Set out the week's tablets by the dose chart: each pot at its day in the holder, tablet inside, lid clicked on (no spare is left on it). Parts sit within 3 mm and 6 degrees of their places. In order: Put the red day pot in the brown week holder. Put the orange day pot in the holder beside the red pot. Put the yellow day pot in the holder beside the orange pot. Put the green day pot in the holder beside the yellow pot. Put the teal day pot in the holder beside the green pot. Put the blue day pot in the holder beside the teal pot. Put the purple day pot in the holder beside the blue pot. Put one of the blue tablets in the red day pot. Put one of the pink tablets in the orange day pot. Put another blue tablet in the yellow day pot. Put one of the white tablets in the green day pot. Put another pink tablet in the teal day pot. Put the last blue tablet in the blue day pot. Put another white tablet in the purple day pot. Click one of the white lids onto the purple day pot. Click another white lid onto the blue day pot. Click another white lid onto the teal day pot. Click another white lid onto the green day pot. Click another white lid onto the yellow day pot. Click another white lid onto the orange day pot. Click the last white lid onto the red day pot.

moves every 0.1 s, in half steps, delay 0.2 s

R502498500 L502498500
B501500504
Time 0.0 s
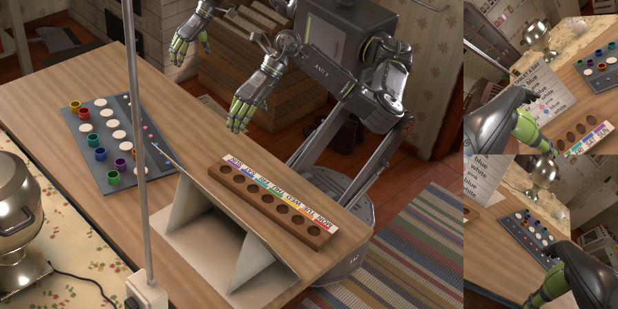C542 R479762660500600499422500438096t515488623i521606624m504606625r487607622l472604602e507690748 L519743560500600500578500562096t515512623i521394624m504394625r487393622l472396602e602728548

B502500513
B504500526
B506500540
B508499551
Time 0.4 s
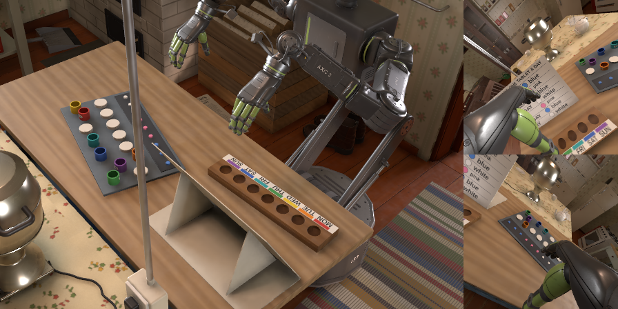C542 R478762654500600499424500435096t515488623i521606624m504606625r487607622l472604602e503690744 L522743556500600500576500565096t515512623i521394624m504394625r487393622l472396602e606728548

B510499560
B511500567
B512500572
B512500574
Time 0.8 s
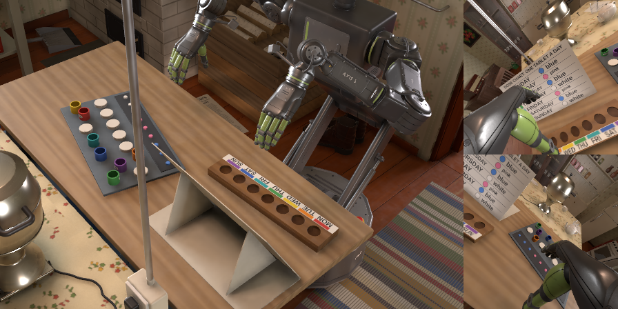C542 R480762630501600499437500423096t515488623i521606624m504606625r487607622l472604602e489690723 L541743542500600500563500578096t515512623i521394624m504394625r487393622l472396602e625728548

B512500574
B512501573
B511501568
B510501559
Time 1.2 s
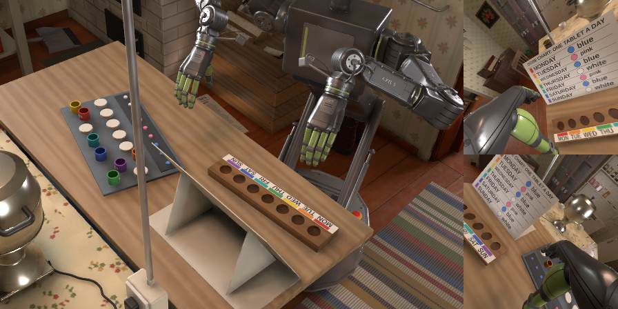C542 R488762603501600499456499410096t515488623i521606624m504606625r487607622l472604602e477690692 L567742530500600499544501590096t515512623i521394624m504394625r487393622l472396602e648728554

B508500549
B506499538
B504499525
B502499512
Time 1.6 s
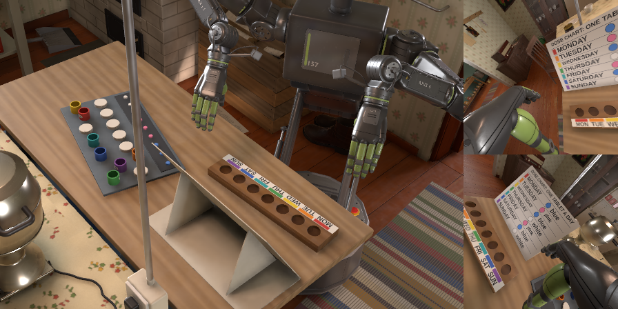C542 R499762582501600500470500405096t515488623i521606624m504606625r487607622l472604602e473689669 L588743522500600500529500596096t515512623i521394624m504394625r487393622l472396602e664728560

hold
L503502497
hold
hold
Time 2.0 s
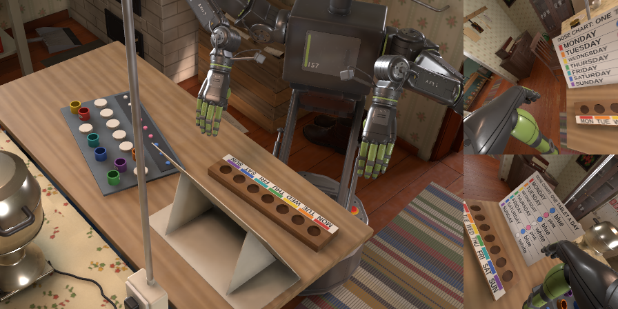C542 R500762580501600499472500404096t515488623i521606624m504606625r487607622l472604602e472689666 L591742522500600500527500596096t515512623i521394624m504394625r487393622l472396602e666728561

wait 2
Ri501500500r500487501l500497502
Ri502500500m501500500r500460494l502476507
Ri502500500m502500500r502439468l506444494
Rm502500500r503450451l507440465
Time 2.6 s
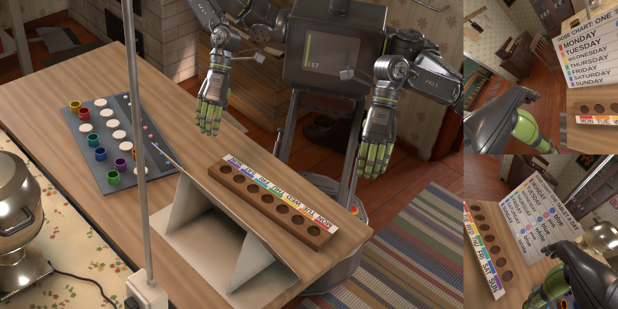C542 R500762580501600499472500404096t515488623i522605624m504606625r487598622l472602604e472689666 L590742522500600500527500596096t515512623i521394624m504394625r487393622l472396602e666728561

Rr502476458l504463454
Rl501492468
Rr500500494l500501486
Rr500500495
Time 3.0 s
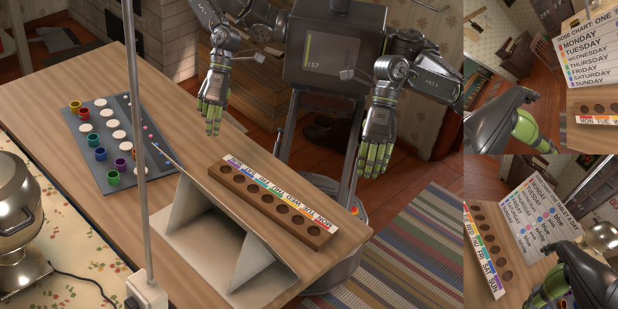C542 R500762580501600499472500404096t515488623i523606624m506606625r490539574l478537568e472689666 L590742522500600500527500596096t515512623i521394624m504394625r487393622l472396602e666728561

R501500496r500501495l501500497
R495498497500502502500r500500498
R483492496499504504500r500501499
R470488497497506503500r500501499e495508530
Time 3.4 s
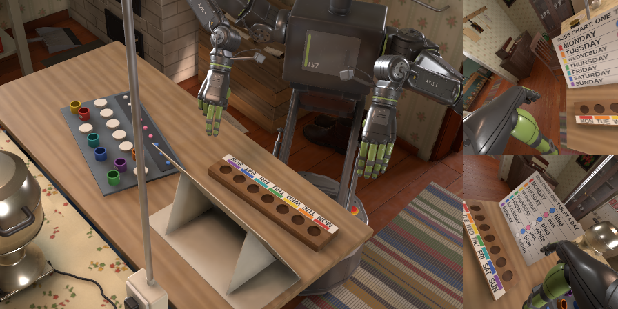C542 R500762580501600499472500404096t515488623i523606624m506606625r490540567l479539560e472689666 L590742522500600500527500596096t515512623i521394624m504394625r487393622l472396602e666728561

R458482496497508505500e497506536
R447478497496510507500r500500499e496508540
R436474500494514507500e497510545
R424470506494516509500e497512551
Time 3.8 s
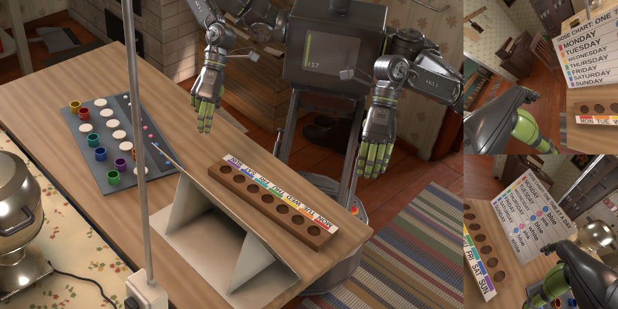C542 R492759580497600497467496406096t515488623i523606624m506606625r490540566l479539560e473689671 L590742522500600500527500596096t515512623i521394624m504394625r487393622l472396602e666728561

R415468511496518509500e499514553
R407466518494518509500e500516556
R401464525494520509500e499520560
R397466534496522509500e499524560
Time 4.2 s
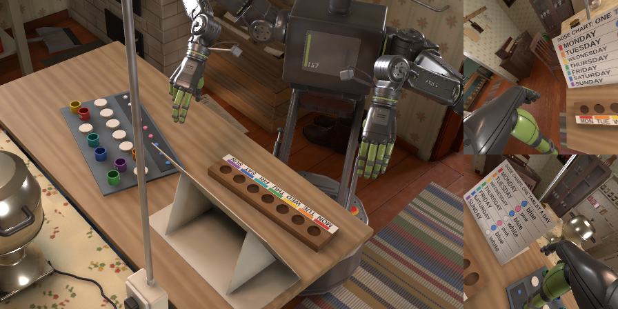C542 R474752582491599493456490411096t515488623i523606624m506606625r490540566l479539560e473690681 L591742522500600500527500596096t515512623i521394624m504394625r487393622l472396602e666728561

R394470543496524507500e501526560
R394474552496524507500e501530560
R394480560497522505500e501536560
R397488567497522503500e502538556
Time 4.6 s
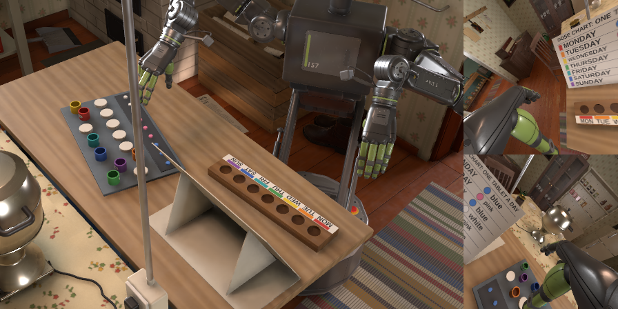C542 R450745591485598491443483420096t515488623i523606624m506606625r490540566l479539560e473695692 L590742522500600500527500596096t515512623i521394624m504394625r487393622l472396602e666728561

R401496572498522501500e503542552
R407506575500522500500e502544548
R415516575500520498500e502546542
R422526573501518496500e501546537
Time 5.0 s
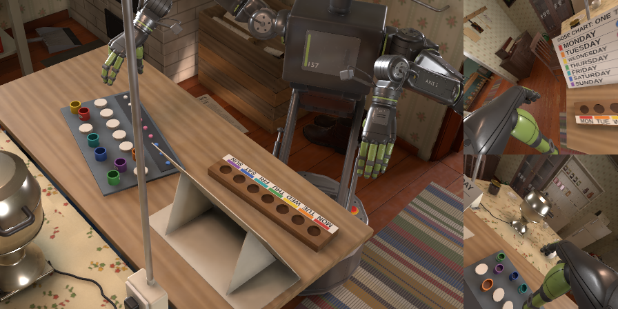C542 R427743607482598490431481431096t515488623i523606624m506606625r490540566l479539560e473704703 L590742522500600500527500596096t515512623i521394624m504394625r487393622l472396602e666728561

R430534571501516494500e500550533
R440540567502514492500e499548527
R449544561504512493500e499546520
R455546555504510493500e498544516
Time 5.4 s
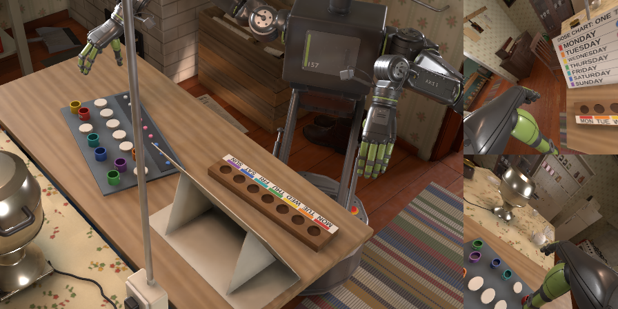C542 R411749624485599492422484440096t515488623i523606624m506606625r490540566l479539560e473715709 L590742522500600500527500596096t515512623i521394624m504394625r487393622l472396602e666728561

R464550546504506493500e497542512
R469550540504504493500e496540507
R475548535504504493500e497540505
R481544528504504493500e496534501
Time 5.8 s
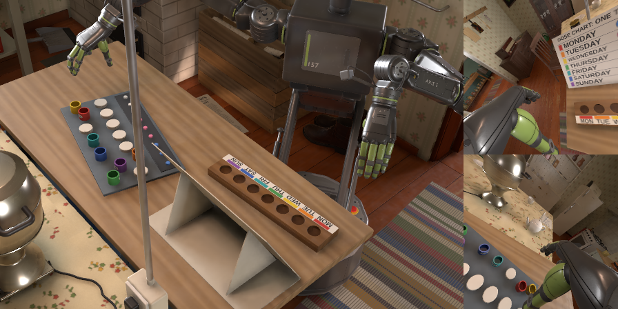C542 R401760636491600495417490445096t515488623i523606624m506606625r490540566l479539560e472724711 L590742522500600500527500596096t515512623i521394624m504394625r487393622l472396602e666728561

R486540521504502493500e496528499
R490536516504502493500e498524500
R493530513503500495500e498520500
R494524509503500497500e497516497
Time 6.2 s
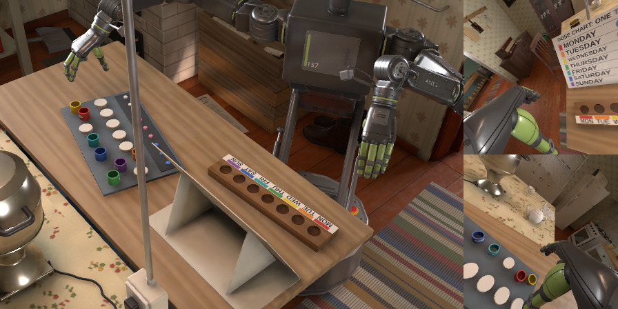C542 R397770643497600498416496446096t515488623i523606624m506606625r490540566l479539560e471730711 L591742522500600500527500596096t515512623i521394624m504394625r487393622l472396602e666728561

R495518505e497514497
R498512501502500499500e499510498
R500506500e500506500
hold
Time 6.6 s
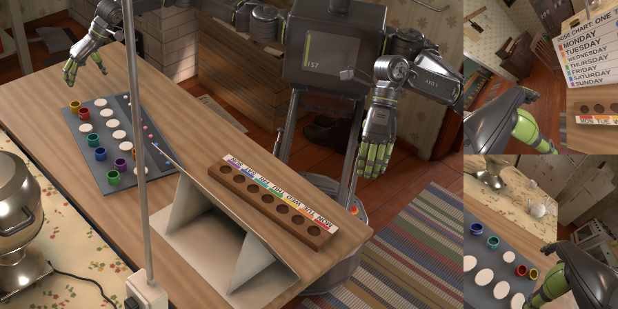C542 R395775645500600499416499446096t515488623i523606624m506606625r490540566l479539560e471733711 L591742522500600500527500596096t515512623i521394624m504394625r487393622l472396602e666728561

hold
hold
hold
hold
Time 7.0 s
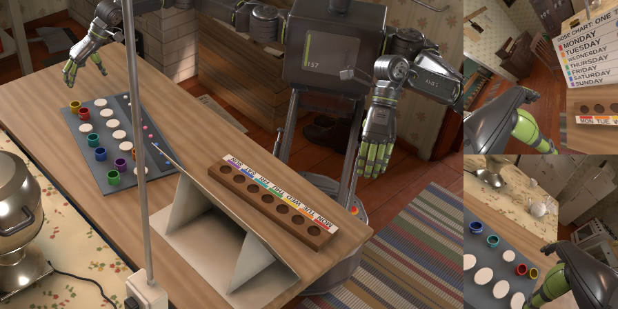C542 R395776646500600500416500446096t515488623i523606624m506606625r490540566l479539560e471733711 L591742522500600500527500596096t515512623i521394624m504394625r487393622l472396602e666728561

hold
R503498497
R505498495
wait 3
R498510493t500511501i500485501m500488500 L510502502
R495524488 L521502507
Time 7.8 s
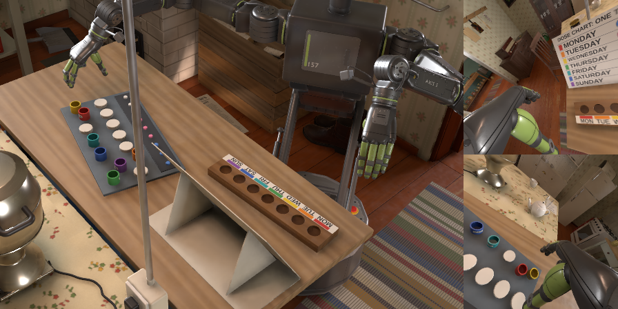C542 R396775645500600500416500446096t515488623i523606624m506606625r490540566l479539560e471733711 L591742522500600500527500596096t515512623i521394624m504394625r487393622l472396602e666728561

R492538483t500514501i501488500m500488500 L537502516
R488548483500502500500t500512500i501489500m500488500 L550502523
R486552482t500512500i500490500m500488500 L561502530
R486552482t500510500i500495500m500490500 L566500533
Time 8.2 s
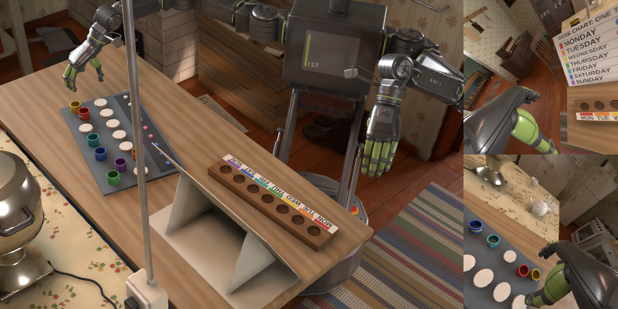C542 R394782643500600500416500446075t515501624i524590625m506593625r490540566l479539560e469734708 L596742525500600499527501596096t515512623i521394624m504394625r487393622l472396602e673729564

R490544483t500504500i500497500 L568500534
R493534486t500499500i500499500m500499500 L568502534
R496524491t500506500i500495500m500497500r500500499l500500499 L563502530
R499516496t500502500i500499500m500499500r501500500l500501500 L553502526
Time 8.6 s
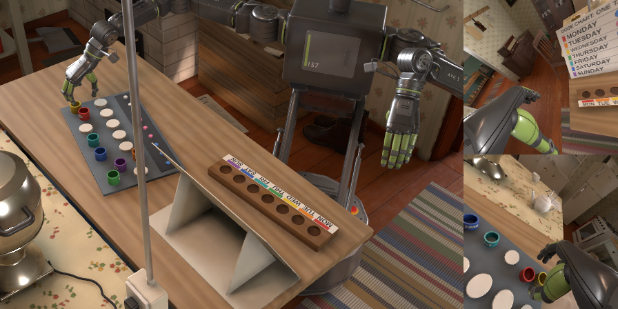C542 R390793640500600500415500447055t515512625i524581625m506581625r490540566l479539560e466734703 L610742533500600499527501596096t515512623i521394624m504394625r487393622l472396602e687731571

R501508496t500506499i500497499m500496499r500500499l500500499 L539502518
R503502497500502500500t500499500i500502500m500501500r500500501l500500501 L526502511
R503500497t500498500m500501500 L514502503
hold
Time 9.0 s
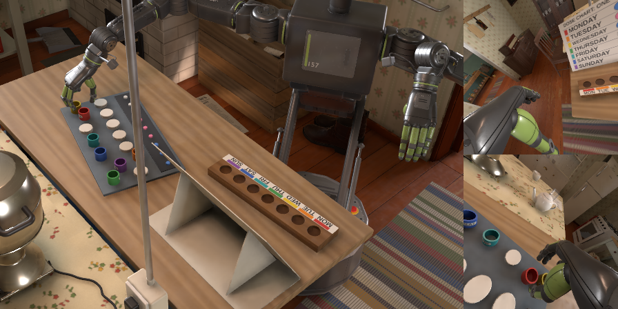C542 R390796639500600500415500447048t515516624i524578625m506579625r490540566l479539559e466734702 L620742539500600499527501596096t515512623i521394624m504394625r487393622l472396602e695732577

hold
L501500496
hold
hold
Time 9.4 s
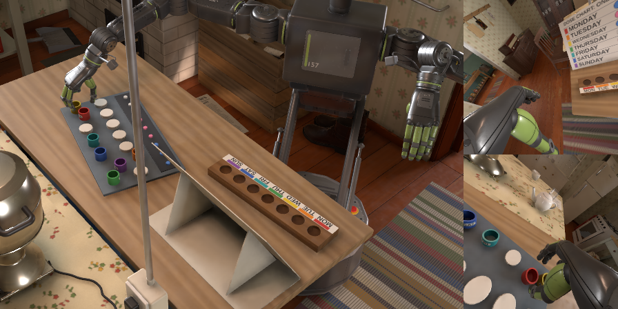C542 R390796639500600500415500448052t515513624i524580625m506580625r490540567l479539560e466734702 L621742540500600500527500596096t515512623i521394624m504394625r487393622l472396602e695732577

L503502495
L504502493
hold
hold
hold
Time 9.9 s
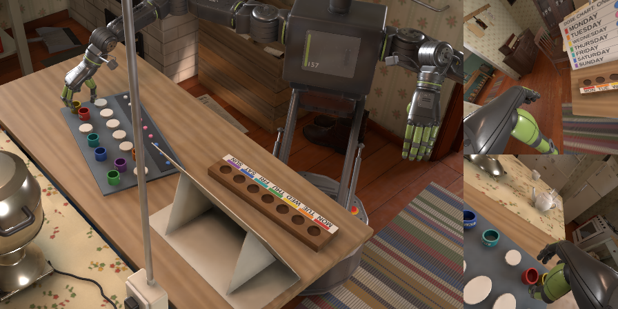C542 R390796639500600500415500448052t515513624i524580625m506580625r490540567l479539560e466734702 L622742539500600500527500596096t515512623i521394624m504394625r487393622l472396602e695732577

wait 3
R502520499
R500540498
R500542498
R500534498
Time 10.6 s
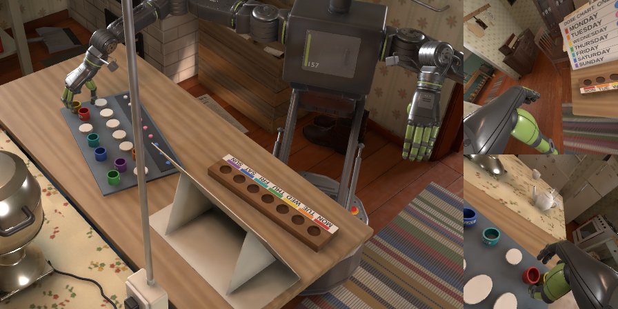C542 R390800639500600500415500448052t515513624i524580625m506580625r490540567l479539560e465734701 L622742539500600500527500596096t515512623i521394624m504394625r487393622l472396602e695732577

R503522497
R503510497
hold
hold
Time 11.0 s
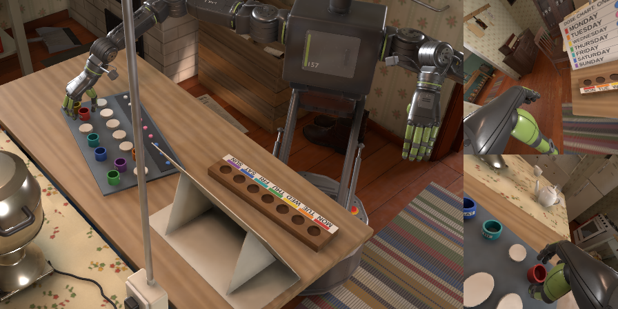C542 R389805639500600500415500448052t515513624i524580625m506580625r490540567l479539560e465735700 L622742539500600500527500596096t515512623i521394624m504394625r487393622l472396602e695732577

R505500497
hold
Rt500506500i500494500m500494500
Rt500512500i500488500m500488500
Rt500512500i500488500m500488500
Rt500504499i500498499m500498499r500500499l500500499
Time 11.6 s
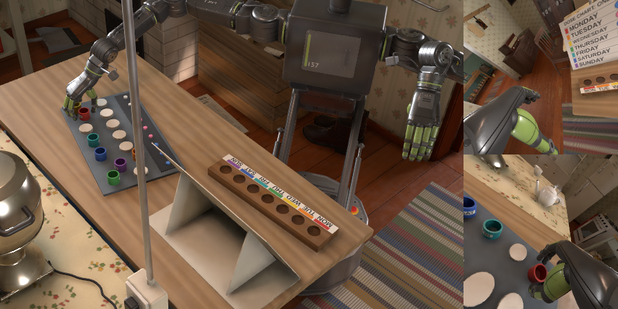C542 R389806639500600500415500448041t515519624i524575626m506574625r490540567l479539560e465734700 L622742539500600500527500596096t515512623i521394624m504394625r487393622l472396602e695732577

Rt501515496i499493498m500494497r500500497l500500498
Rt502527491i498488496m500488495l501500497
Rt503533488i498483495m500483494r500500497
Rt503529490i498485496m499484495r500500497l501501497
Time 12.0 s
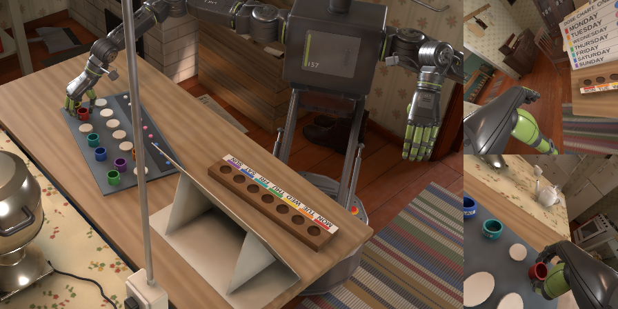C542 R389806639500600500415500448029t515526623i524569625m506570624r490540564l479539558e465734700 L622742539500600500527500596096t515512623i521394624m504394625r487393622l472396602e695732577

Rt502522493i499488497m499487496r500500497
Rt502521494i499489498m499488497r500500497l501500498
Rt502519495i499491498m500490497r500500497l500500498
R503496497t501516495i499492498m500491497l500500498
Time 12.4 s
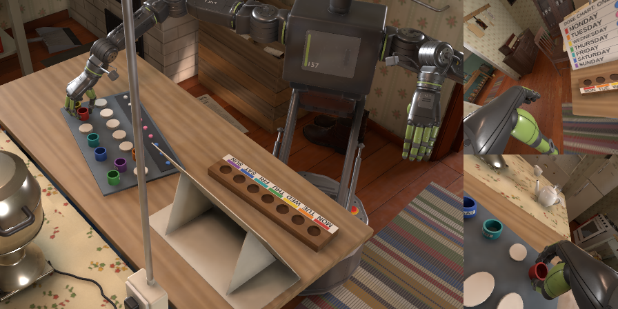C542 R389806639500600500415500448028t515526624i524568625m506569625r490540561l479540555e465734700 L622742539500600500527500596096t515512623i521394624m504394625r487393622l472396602e695732577

R503490497t501515496i499493498m500492497r500501497l500500498
R502480499t501513497i499494499m500493498l500501498
R505466497
R508454494r499501499l500501499
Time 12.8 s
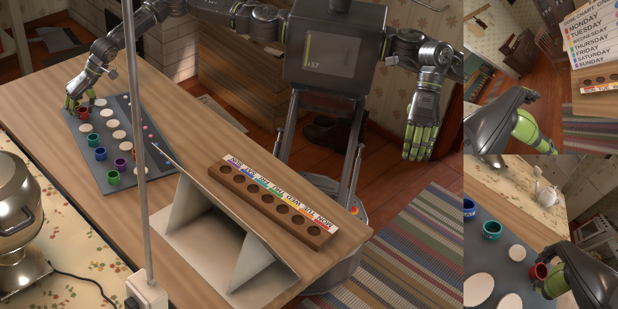C542 R389804640500600500415500448029t515525624i524568625m506569625r490541558l479540552e465734700 L622742539500600500527500596096t515512623i521394624m504394625r487393622l472396602e695732577

R523448483500498500500l500501499e508504518
R544450472500496500500t501513497r500501499
R569464456500496500500
R586482445502496500500
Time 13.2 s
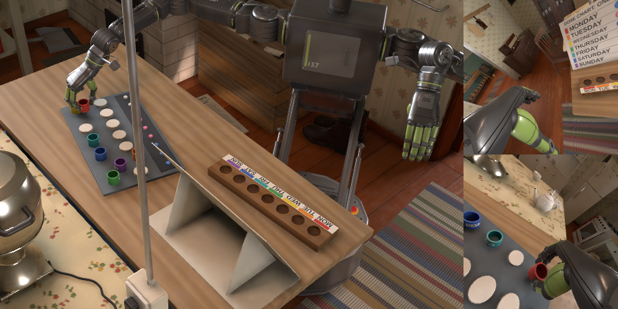C542 R394793636500600499415500447029t515525624i524568625m506569625r490541557l478542551e467734704 L622742539500600500527500596096t515512623i521394624m504394625r487393622l472396602e695732577

R594494437502494500500t501515496i499493498m500492497r499502499
R596498438500494498500t501517496i499492498
R596500440500496498500m500491497
R594500439500496500500t502520495i499490498m500489497e494504490
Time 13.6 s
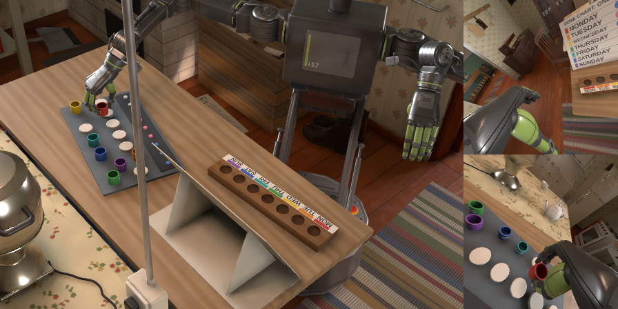C542 R414791624500600500418500443029t515525624i524568625m506569625r490543556l478542551e467733705 L622742539500600500527500596096t515512623i521394624m504394625r487393622l472396602e695732577

R596502438500494500500e491508485
R596500438500494498500e487508476
R594500437500494498500t501518495i499491497m500490496
R594500437500494498500t501516496i499492498m500491497
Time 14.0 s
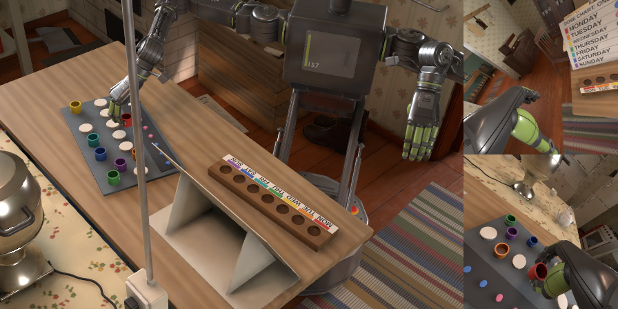C542 R434791611500600500420500441028t515525624i524568625m506569625r489543556l478542551e465734701 L622742539500600500527500596096t515512623i521394624m504394625r487393622l472396602e695732577

R594500439500494500500t501514496i499493498m500492497
R594500439500494500500t501514497m500493498
R594500437i499494499
R595500435500496498500
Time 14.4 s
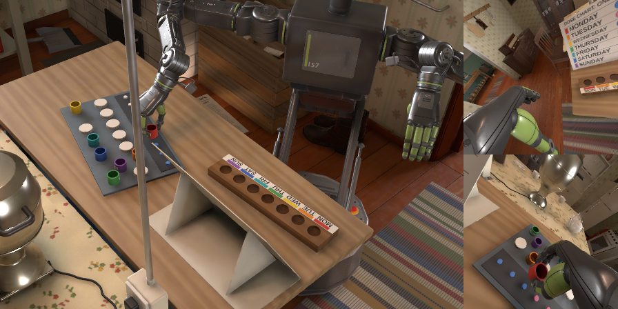C542 R455791598500600500422500437029t515525624i524567625m506569625r489543556l478542551e460736688 L622742539500600500527500596096t515512623i521394624m504394625r487393622l472396602e695732577

R593500435500494500500
R592502437502494500500t501514497e491506413
R592502437502494500500t501513497
R593500435500494500500t501512497i499495498m499494498
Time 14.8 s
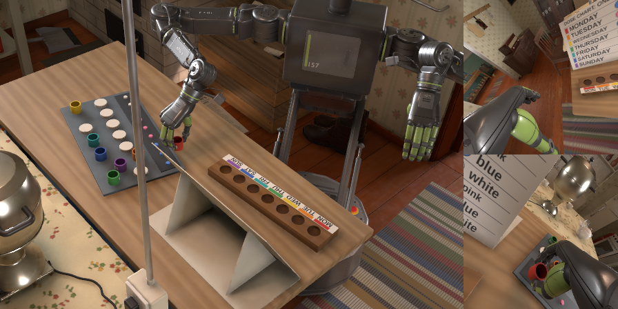C542 R475791585500600500424500434029t515525624i524568626m507569625r489543556l478542551e457738667 L622742539500600500527500596096t515512623i521394624m504394625r487393622l472396602e695732577

R593500435500494500500t501509498i499496498m499495498
R591500434500494500500t501508499i499497499e525502399
R591500434t501509498i499496499
R591500434500496500500t501513497i499494499m500494498
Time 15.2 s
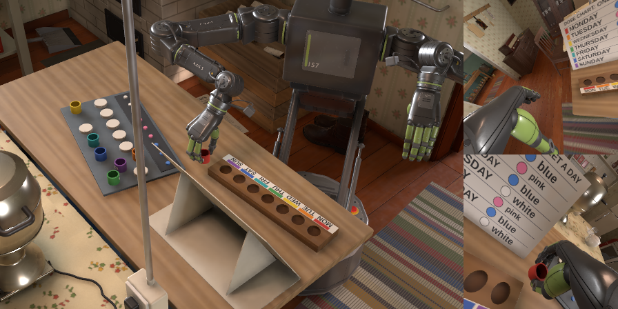C542 R495791571500600500427500431029t515524624i524568625m506569625r489543556l478542551e461740642 L622742539500600500527500596096t515512623i521394624m504394625r487393622l472396602e695732577

R591500434500494500500
R591500434500494500500
R591502432498494500500e559500420
R591502432498494500500
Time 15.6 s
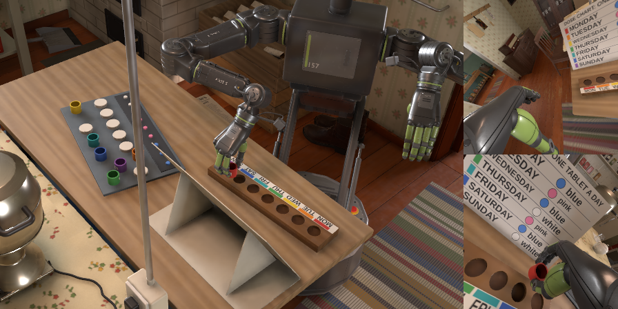C542 R515791557500600501430500429029t515525624i524568625m506569625r489543556l478542551e473741620 L622742539500600500527500596096t515512623i521394624m504394625r487393622l472396602e695732577

R589500432500494500500
R589500432500494500500t501515496i499493498m500493498
R589500432t501516496i499492498m500492498
R589502434498496500500t501517496e581498448
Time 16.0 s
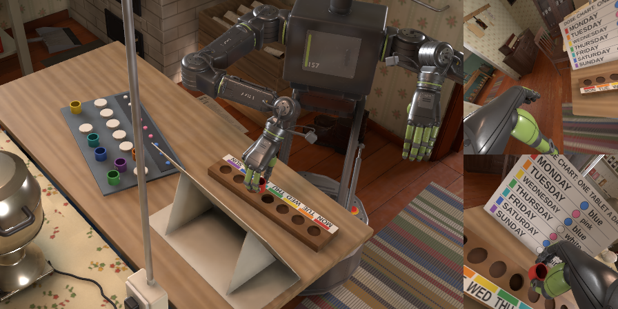C542 R535791542500600501433500426029t515525624i524568625m506569625r489543556l478542551e489742603 L622742539500600500527500596096t515512623i521394624m504394625r487393622l472396602e695732577

R591502434498494500500e584496455
R589500434498494500500t501516496e586492460
R579502440500496500500 Le498492500
R567504447500496500500t500515496i499493498
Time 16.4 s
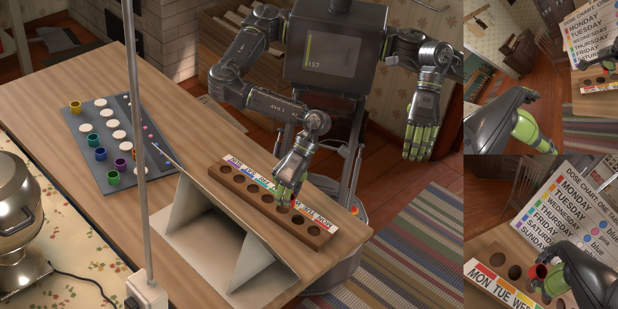C542 R554791528500600500436500423028t515525624i524568625m506569625r489543556l478542551e510741592 L622742539500600500527500596096t515512623i521394624m504394625r487393622l472396602e695732577

R554508458
R539516469t500514497m500493498
R522518479t501514497
R509518490t501510498i499496499m500495498
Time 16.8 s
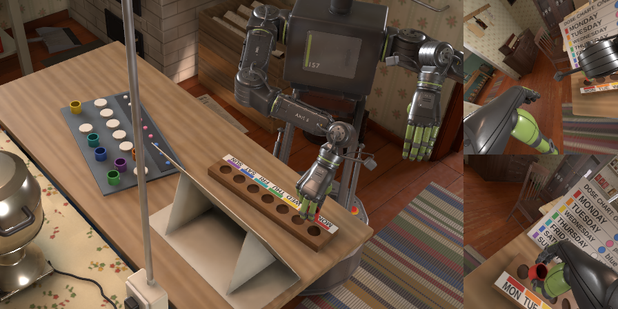C542 R566792519500600501437501422029t515525624i524567625m506569626r489543556l478542551e525742588 L622742539500600500527500596096t515512623i521394624m504394625r487393622l472396602e695731577

R503512495t501510498
hold
hold
R500502498t501511497i500495499m500494498
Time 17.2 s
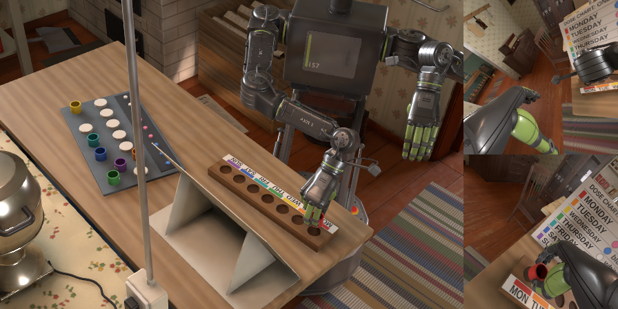C542 R568794518500600500437500422029t515525624i523568625m506569625r489543556l478542551e527743588 L622742539500600500527500596096t515512623i521394624m504394625r487393622l472396602e695731577

Rt501512497
hold
Rt501513497i499494499m500493498
hold
hold
